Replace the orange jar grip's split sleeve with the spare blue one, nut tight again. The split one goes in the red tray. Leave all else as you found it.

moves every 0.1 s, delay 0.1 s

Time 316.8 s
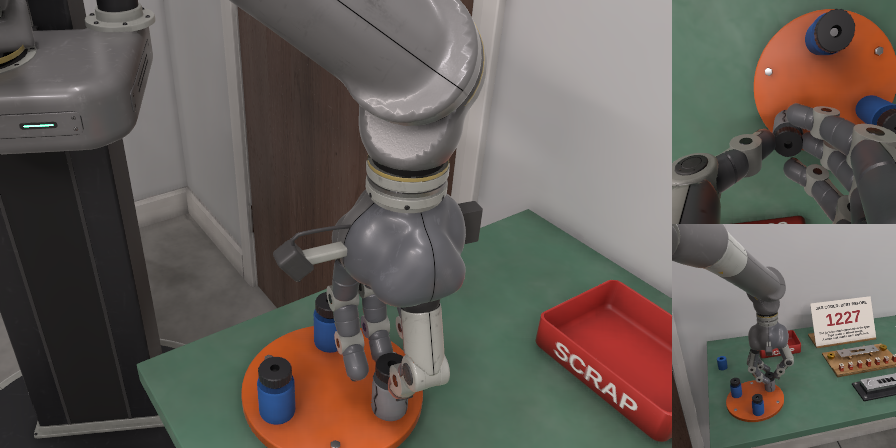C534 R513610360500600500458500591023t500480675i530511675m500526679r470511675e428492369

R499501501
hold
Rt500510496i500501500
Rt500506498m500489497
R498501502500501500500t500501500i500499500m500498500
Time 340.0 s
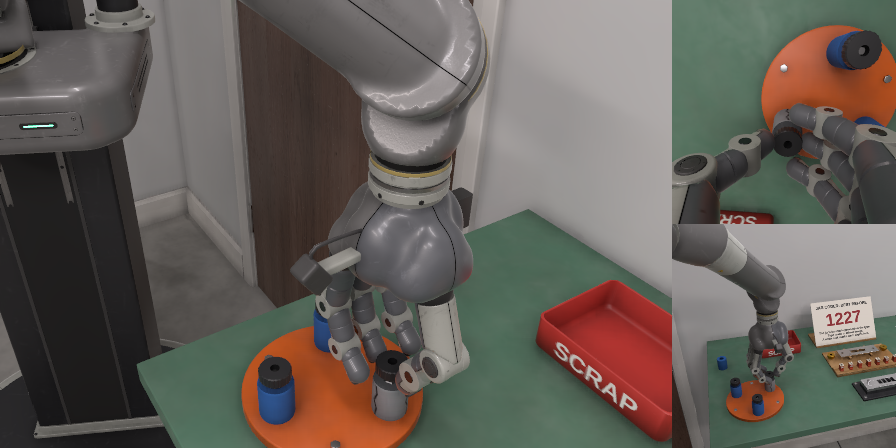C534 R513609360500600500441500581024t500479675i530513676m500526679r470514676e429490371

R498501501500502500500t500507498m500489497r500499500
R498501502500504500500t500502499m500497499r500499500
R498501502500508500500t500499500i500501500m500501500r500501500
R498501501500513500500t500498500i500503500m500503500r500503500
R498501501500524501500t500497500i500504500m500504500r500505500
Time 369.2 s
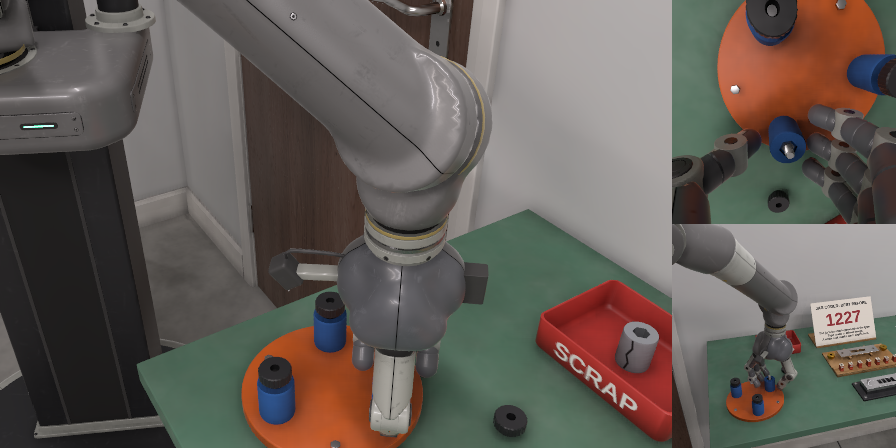C534 R513617360501599512512488599045t500465675i530532677m500533678r470532677e433492372

R499494500499499500500
R499486500499497500500
R502475500498494500500
R507467499497492500500
R521473499497490500500
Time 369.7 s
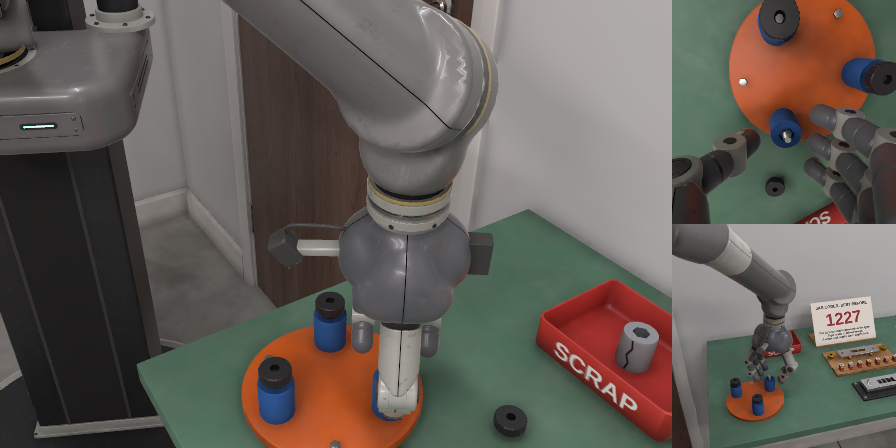C534 R514609359501600509506491599046t500464675i530533678m500533678r470533678e432489374

R536486498497490501500
R544497496497490501500
R545502496497490500500
R537509497496491499500
R529518497496492499500
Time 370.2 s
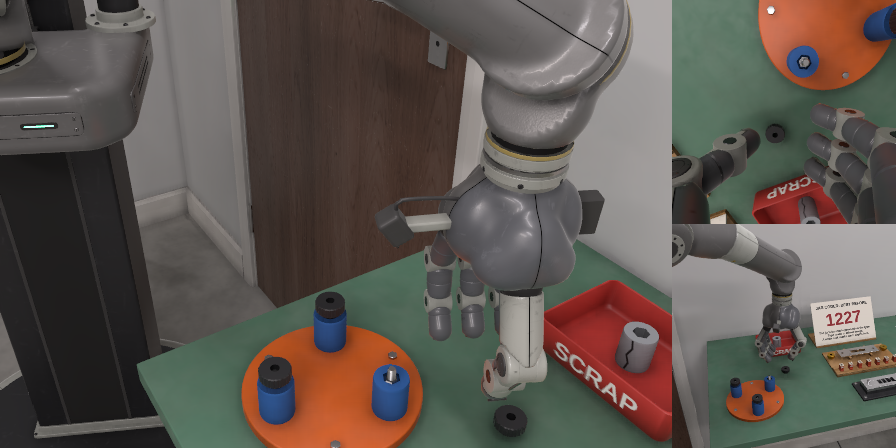C534 R534604357499600504486496599046t500464675i530533678m500533678r470533678e445495378

R517520499497494499500
R506517500498496499500
R500509499
hold
R500500500500500499500
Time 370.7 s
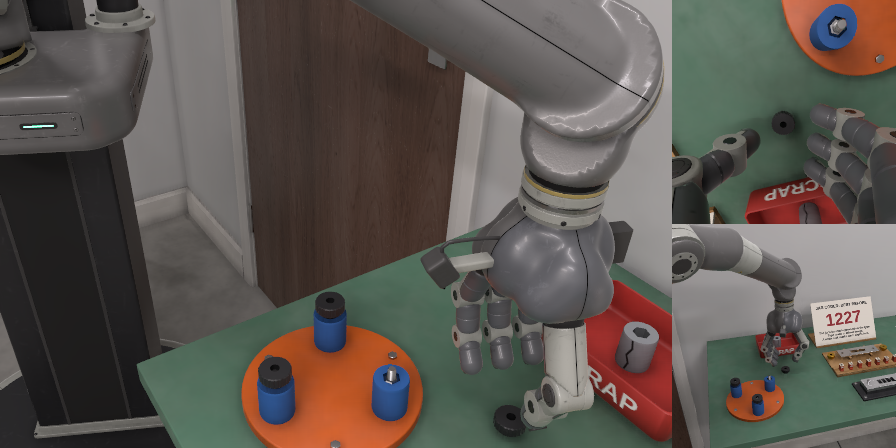C534 R540612357499600500478500598046t500464675i530533678m500533678r470533678e453503379

hold
R499500500t500502500i500498500m500498500r500498500
R499507499i500499500m500499500r500499500
R500515498i500498500m500498500r500498500
R500519498t500503500
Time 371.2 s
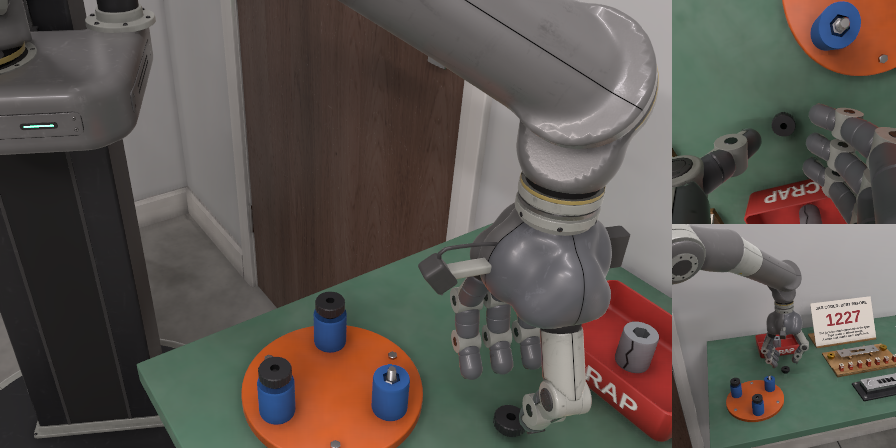C534 R540614357500600500478500598043t500466675i530532678m500532678r470532678e453504378

R500520499t500501500
R500516500t500503500i500498500m500498500r500499500
R500511500t500500501i500500501m500499500r500500501
R500506501i500501500
Rt500499500i500501500m500501500
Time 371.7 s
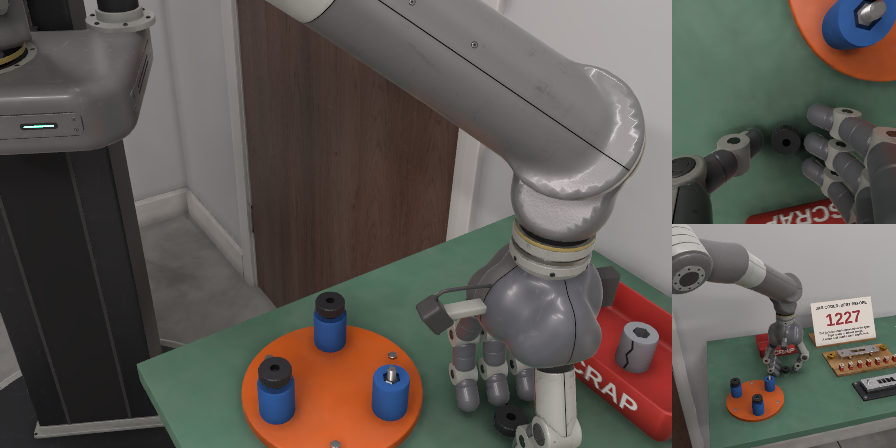C534 R540623356500600500478500598039t500468676i530531678m500530678r470531678e455509377

Rt500499500
hold
Rr500501499
hold
hold
R500500500
hold
Rr500500501
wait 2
Rt500508500i500492500m500493500r500493500
Rt500512500i500488500m500489500r500488500
Rt500511500i500489500m500489500r500488500
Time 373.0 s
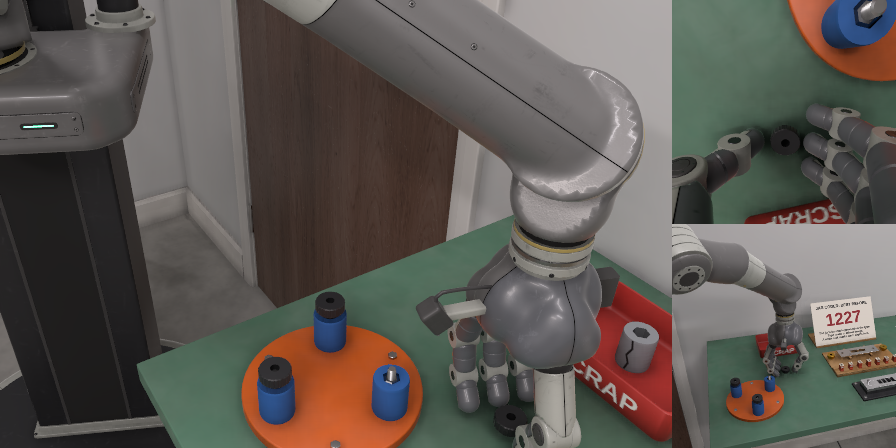C534 R541623356500600500478500598034t500470676i530527678m500528678r470528678e455509377

Rt500503499i500498499m500499500r500498499
Rt500505498i500500499m500498499r500500499
Rt500508497i500499499m500495498r500499499
R500496500500499500500r500498499
R500486500500496500500t500508497i500496499m500492498r500496499
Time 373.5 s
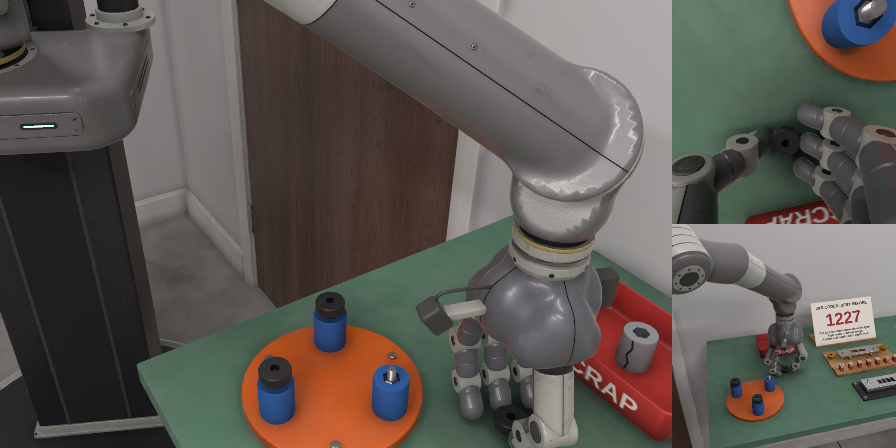C534 R541622356500600500478500598025t500477675i530520677m500525678r470521677e455509377

R499474500500493500500t500507498
R497463501500491500500m500490498
R490459501500489500500m500490497
R476465503500488500500m500489497r500499500
R464476505500488501500i500499500
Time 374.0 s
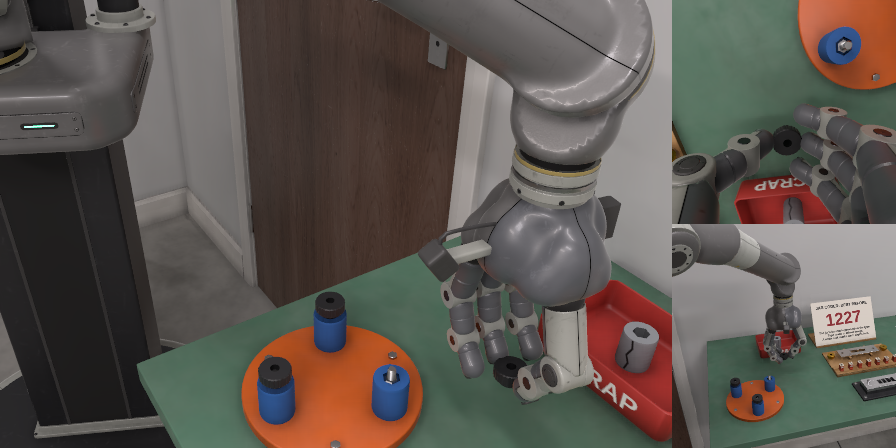C534 R537605357501600500462500592025t500478675i530517676m500526679r470518677e450500379

R455489505500488501500e463473495
R455498506501488501500e464478494
R461502504501490500500
R473506504501493500500
R485511502
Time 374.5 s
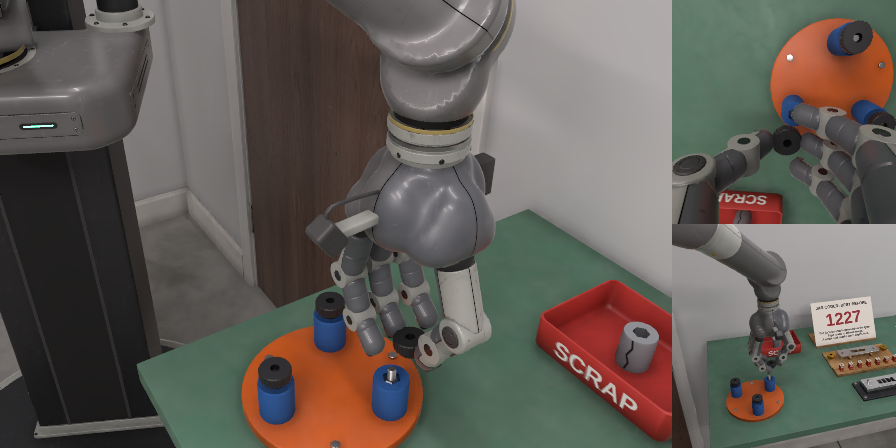C534 R515602360501600500443501582025t500478675i530516676m500526679r470517677e431485377

R495511501
R498506501500500501500
R499501500
hold
hold
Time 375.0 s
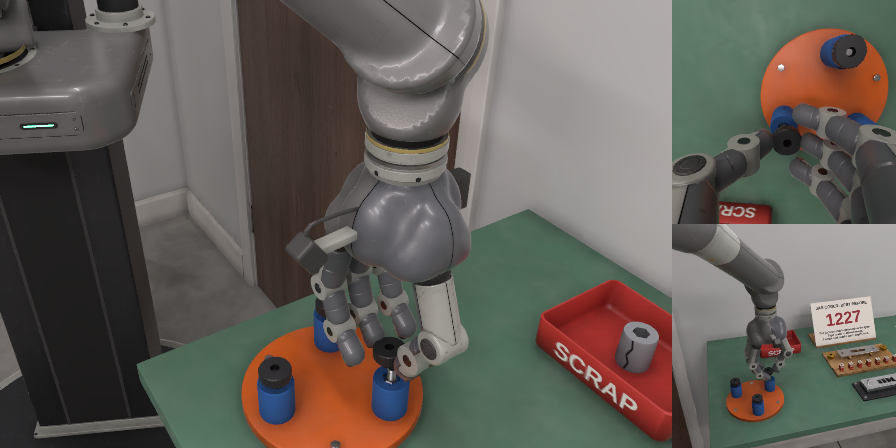C534 R513605360500600500442500581025t500478675i530516676m500526679r470517677e429485376

R501501500
R502502500
R502503499
R501504499
R500504500
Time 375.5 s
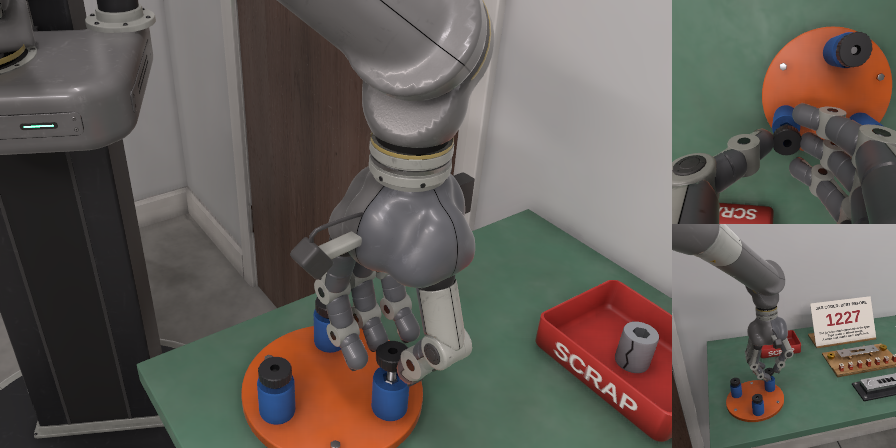C534 R513606360500600500442500581025t500478675i530516676m500526679r470517677e430486376

R499504500
R499504500
R500504500m500488496
R500504500
R500504500
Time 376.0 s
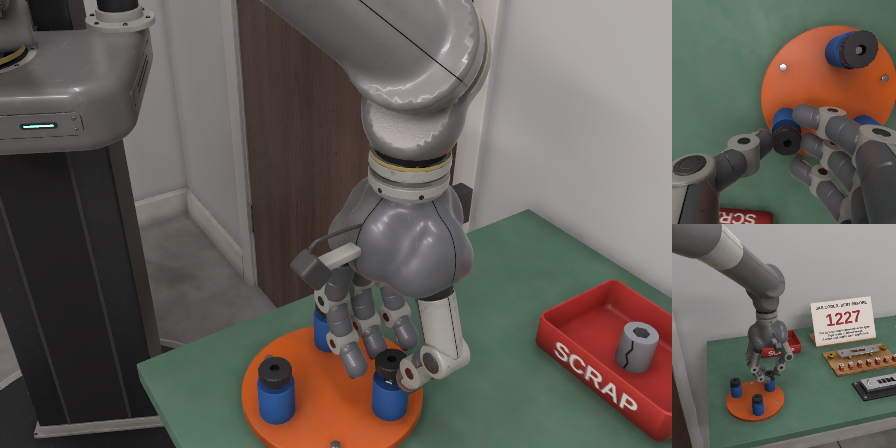C534 R513609360500600500442500581025t500478675i530516676m500526679r470517677e431487375

hold
hold
R499502500500508500500
R498502500500516500500
R498501500500518500500
